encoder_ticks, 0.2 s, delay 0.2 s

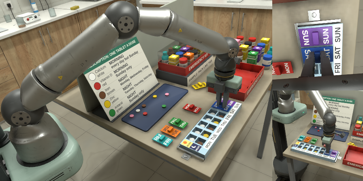R joints 23 54 -1 67 1 58 -36, 643 -261 863, 0 0 -100, 20 -98 0, 11. Torso joints 504. Camera 1 -662 1412, 47 71 -53, 78 -61 -13
2308,2667,2036,2815,2063,2709,1644,11,504

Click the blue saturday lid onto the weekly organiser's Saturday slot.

2309,2691,2036,2810,2063,2692,1644,8,503
